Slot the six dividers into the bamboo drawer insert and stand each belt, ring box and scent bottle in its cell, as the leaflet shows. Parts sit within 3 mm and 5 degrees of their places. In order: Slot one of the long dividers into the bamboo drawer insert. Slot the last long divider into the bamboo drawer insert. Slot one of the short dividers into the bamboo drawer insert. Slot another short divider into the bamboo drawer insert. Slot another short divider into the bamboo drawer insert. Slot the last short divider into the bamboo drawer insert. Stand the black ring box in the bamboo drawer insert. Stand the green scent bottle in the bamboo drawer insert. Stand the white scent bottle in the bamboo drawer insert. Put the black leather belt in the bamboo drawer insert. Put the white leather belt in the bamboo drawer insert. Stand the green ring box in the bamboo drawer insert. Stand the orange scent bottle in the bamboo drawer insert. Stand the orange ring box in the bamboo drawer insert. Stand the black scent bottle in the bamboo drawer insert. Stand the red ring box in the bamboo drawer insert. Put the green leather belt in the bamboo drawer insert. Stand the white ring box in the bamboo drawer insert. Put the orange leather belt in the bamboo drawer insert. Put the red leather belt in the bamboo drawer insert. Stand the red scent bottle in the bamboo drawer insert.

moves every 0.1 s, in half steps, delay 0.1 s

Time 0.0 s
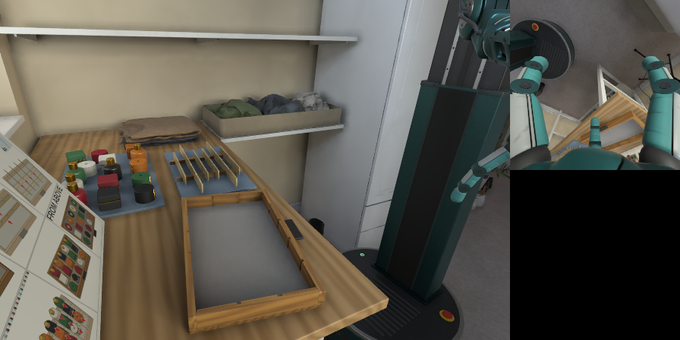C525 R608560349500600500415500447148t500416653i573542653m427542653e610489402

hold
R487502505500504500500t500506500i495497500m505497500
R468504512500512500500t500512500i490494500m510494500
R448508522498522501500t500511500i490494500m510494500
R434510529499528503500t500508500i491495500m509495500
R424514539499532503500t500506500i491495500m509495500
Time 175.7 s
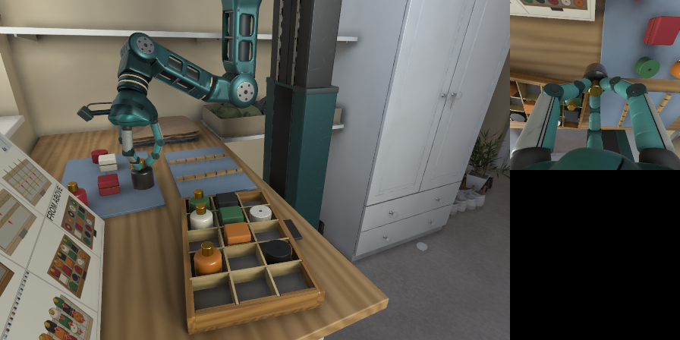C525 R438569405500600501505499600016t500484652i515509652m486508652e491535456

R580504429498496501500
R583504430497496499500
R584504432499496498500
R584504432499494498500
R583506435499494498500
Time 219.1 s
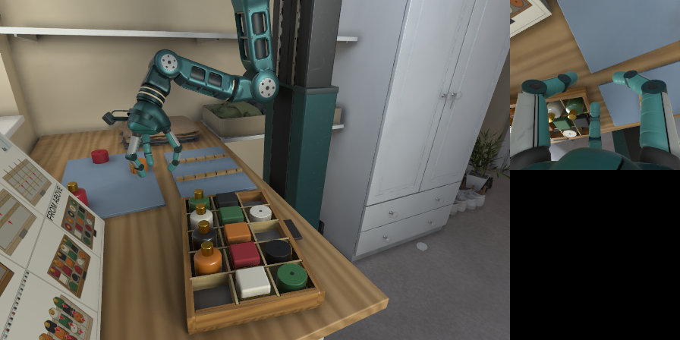C525 R437577423501600499552500586062t500461653i534520652m466520652e506533461

R436506594503538501500
R439506595503536501500
R441506596503536501500
R443508595503534501500
R445506589503530501500
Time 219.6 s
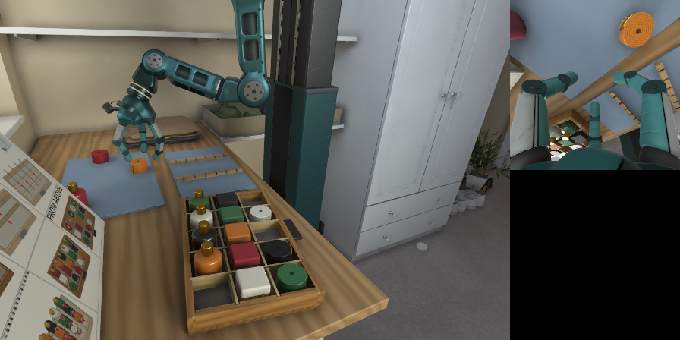C525 R421579447500600499577500564062t500461653i534520652m466520652e498535455

R449504580503524501500
R460504566503520501500
R469504550503514501500
R480502531501508502500
R491500514501504502500
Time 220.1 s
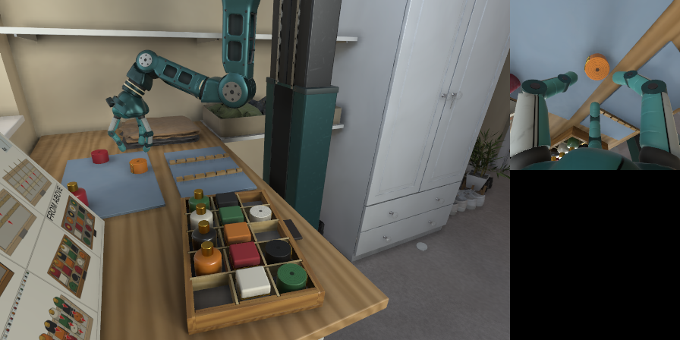C525 R412580464500600500587500549062t500461653i534520652m466520652e489535456

hold
hold
R500518500500498500500
R500536500500496500500
R503550501
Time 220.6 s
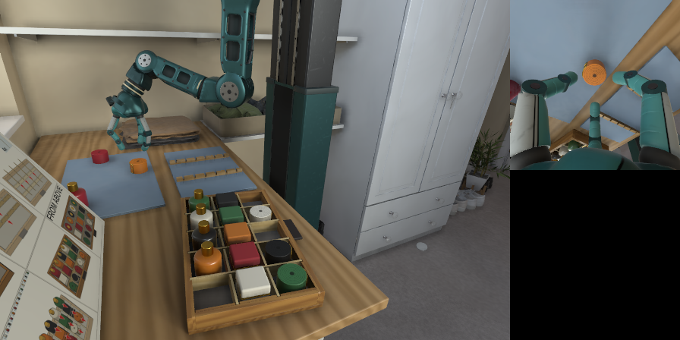C525 R410581466500600500588500548062t500461653i534520652m466520652e488535456

R503552501500498500500
R502544499500498500500
R500530500
R500516500
hold
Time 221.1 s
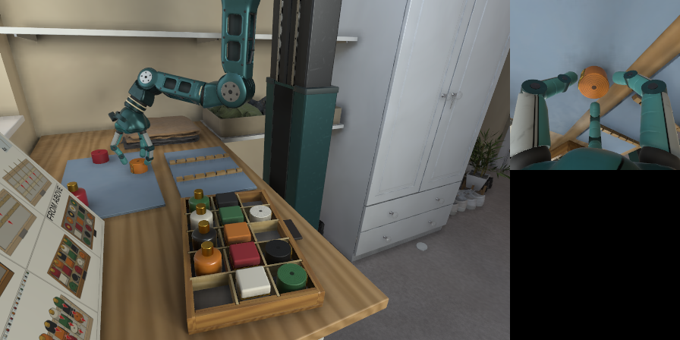C525 R411593466500600500587500550062t500461653i534520652m466520652e489535456

hold
Rt500503500i498499500m502499500
Rt500505500i496498500m504498500
Rt500506500
Rt500506500i496498500m504498500
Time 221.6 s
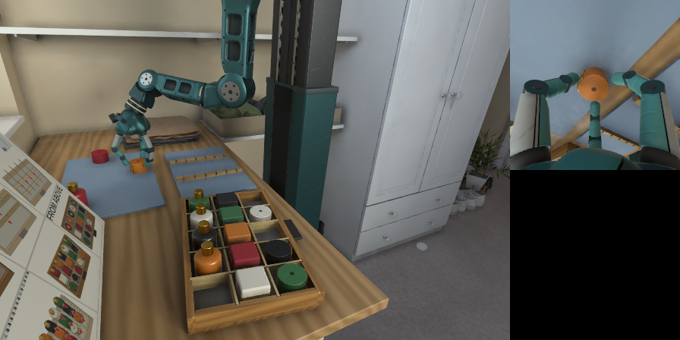C525 R411593466500600500587500550056t500464653i532519652m468518652e489535456

Rt500506500i496498500m504498500
Rt500506499i496498500m504498500
Rt500500499i496498500m499500500
Rt500502499i499499500m501499500
Rt500506498i495497498m507496498
Rt500511497i491495496m512493496
R500496500t500512496i488493495m514492495
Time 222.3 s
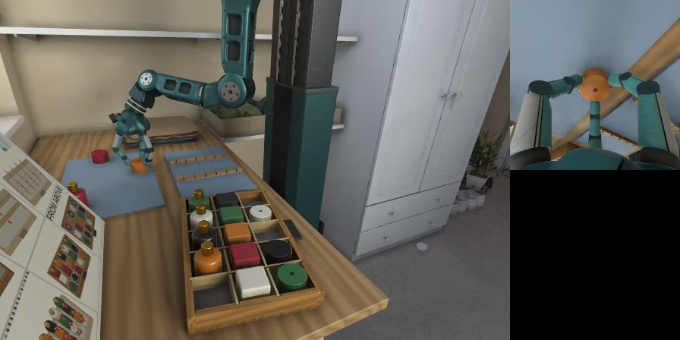C525 R411593466500600500587500550047t500469652i528516652m471517652e489535456

R500482500
R502466499500498500500
R509452491500492500500i489494496
R518444482500486500500
R528442472500476500500
